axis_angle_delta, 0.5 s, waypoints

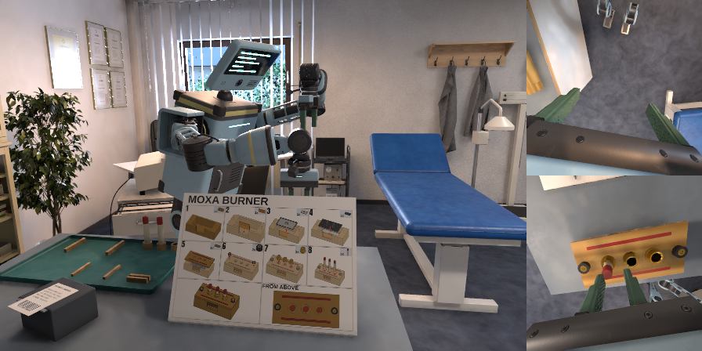R 573 -383 161, 0 -1 -100, -91 -41 1, 32. L 428 61 373, 0 0 -100, 0 100 0, 110. Base. Camera 1009 -1420 512, -46 86 -21, 88 47 -1

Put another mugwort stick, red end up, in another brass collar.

right position: -17.4 -5.9 2.8; rotation: 0.01 0.03 1.00 13.7; gripper: 3.5
left position: 0.0 -0.1 0.0
base: 0.0 0.0 0.0
